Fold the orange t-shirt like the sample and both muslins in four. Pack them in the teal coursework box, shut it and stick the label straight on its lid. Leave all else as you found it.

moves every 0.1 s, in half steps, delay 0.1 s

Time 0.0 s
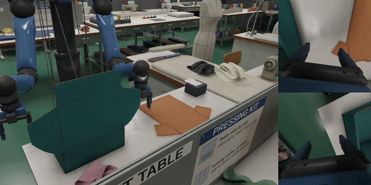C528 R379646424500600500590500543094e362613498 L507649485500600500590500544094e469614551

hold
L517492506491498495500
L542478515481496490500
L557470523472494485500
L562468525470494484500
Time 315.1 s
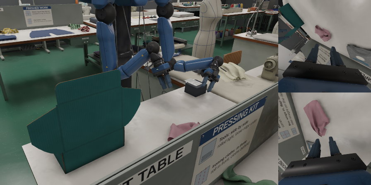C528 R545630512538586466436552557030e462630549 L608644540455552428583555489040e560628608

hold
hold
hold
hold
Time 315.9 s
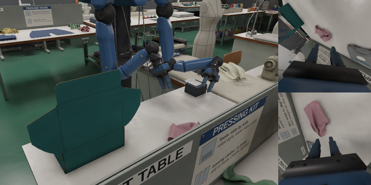C528 R544630511539586466436552557030e462630549 L607644539455553428583555489040e560628608

hold
hold
hold
R502502498500502500497
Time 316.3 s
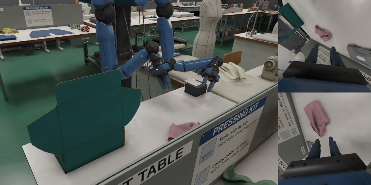C528 R544630511539586466436552557030e462630549 L608644539455553428583555489040e560628608

R517520492506512503500
R532538486511522507496
R538548483513526508500
R540548485513526508500
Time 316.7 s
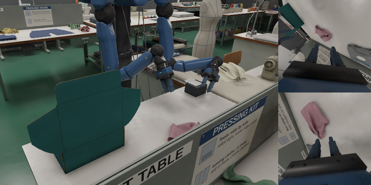C528 R549636509532589467441546566026e466629547 L607643539455553428583555489040e560628608

R538548485513526508500
R536546485513526508497
R536546485513526508500
R538546485513528508500
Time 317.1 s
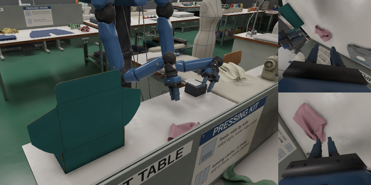C528 R558646506519594471453535581023e477627544 L608644539455553428583555489040e560628608

R540546485513528508500
R538546485513524508496
R527546487513514508500
R516548486515506508497
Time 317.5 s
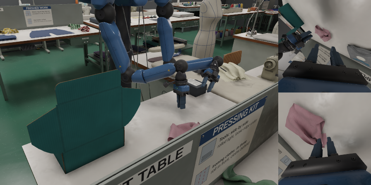C528 R566657502507597478468523592019e488624540 L608644539455553428583555489040e560628608

R512548486517500506500
R510548485517500506500
R512548484515500508500
R512544486515500508500
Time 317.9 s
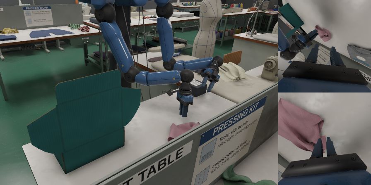C528 R569668499501599490468510594016e494620535 L607644539455553428583555489040e560628608

R509526493
R502508498502500502497
hold
hold
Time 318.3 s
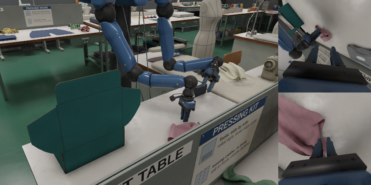C528 R570673497497600496468503595016e498618532 L608644539455553428583555489040e560628608

hold
hold
hold
R500506500498500498496
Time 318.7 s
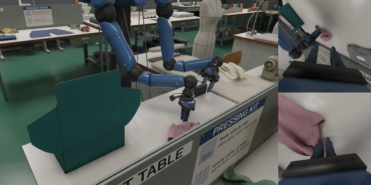C528 R570673497498600495468504595013e498618532 L608644539455553428583555489040e560628608

R500512500494500497494
R500514502492500497500
R502514502494498497495
R502514500494500499500
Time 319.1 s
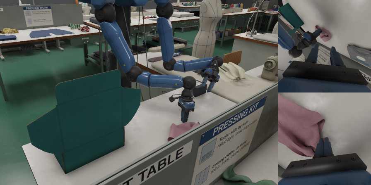C528 R571675498500600491468508594000e497619533 L607644539455553428583555489040e560628608

R502514500494500499500
R500512500496500499500
R500510500496500499500
R500510500
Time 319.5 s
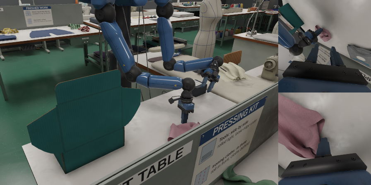C528 R571678497501599487468512594000e496619534 L608644539455553428583555489040e560628608

R498510500
R500510500
R500510500498500498500
hold
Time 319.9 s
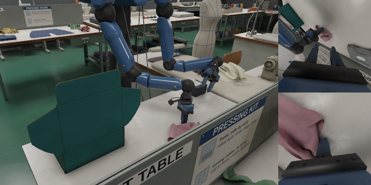C528 R571681497501599486468513594000e496619535 L608644539455553428583555489040e560628608

R498504500500500500512
R499504494
R503504490500500502517
R503502490502500502500
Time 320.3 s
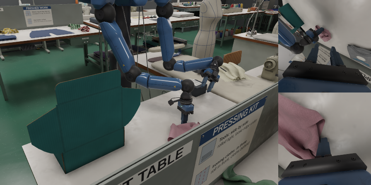C528 R571681497501599486468514594000e496619535 L607644539455553428583555489040e560628608

R501502492504500501522
R501502496506500501500
R500504496504500503505
R499504494504500501500
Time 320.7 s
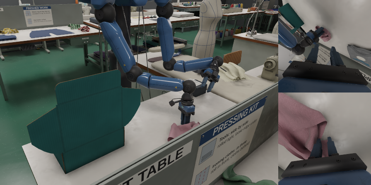C528 R572680495501599489468511594026e497618533 L607644539455553428583555489040e560628608

R499504494504500501503
R501504494
R501504496502500502500
R500504496504500503500
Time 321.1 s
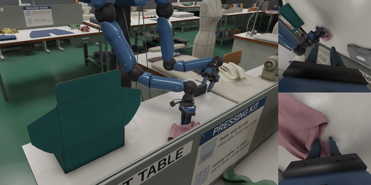C528 R572680494500600491467508594030e499617532 L607644539455553428583555489040e560628608

R498506498506500503500
R498506500508502503500
R498506498509502505500
R498506498506500503500
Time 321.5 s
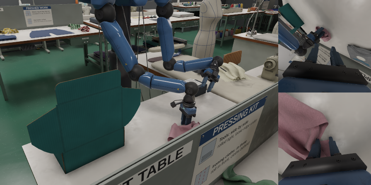C528 R572681494498600497468502595030e501616530 L607644539455553428583555489040e560628608

R500506500502500502496
R500506498
R500506496500500500491
R500506496
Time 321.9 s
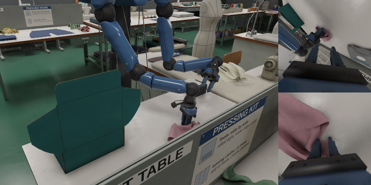C528 R572681494497600498468501595021e502615529 L607643539455553428583555489040e560628608

R500506496502500500497
R501506494
R501506496500500502496
R501506496
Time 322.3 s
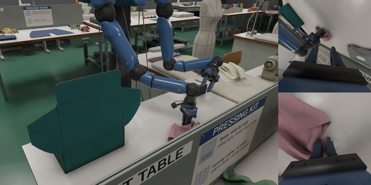C528 R573681493497600499468500595014e502614528 L607643539455553428583555489040e560628608

R500506496500500500496
R499506494
R499506494500500502497
R499506494
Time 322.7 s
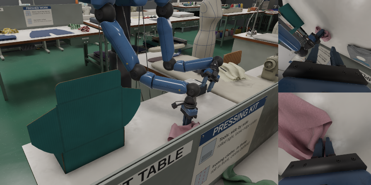C528 R573681492497600498468501595010e503614528 L607643539455553428583555489040e560628608

R500506496502500500495
R500506496502500500495
R500506496
hold
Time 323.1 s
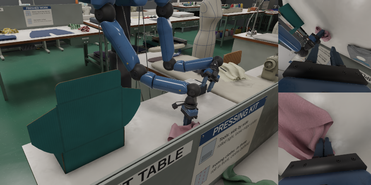C528 R573681491497600499468500595007e504613527 L607643539455553428583555489040e560628608

hold
R498504498
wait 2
R498502498
R496494500498500500500
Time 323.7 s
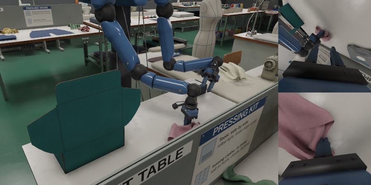C528 R573681491497600499468500595002e504613527 L607644539455553428583555489040e560628608

R494482503496500500500
R497474506
R495472509498500498500
R495472509498500498500
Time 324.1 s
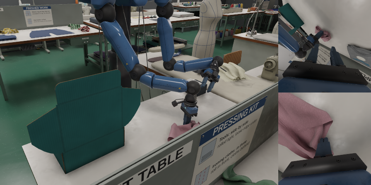C528 R573677492497600497468502595002e502614528 L608644539455553428583555489040e560628608

R495474507498500500500
R498486502498500500500
R500496500
hold
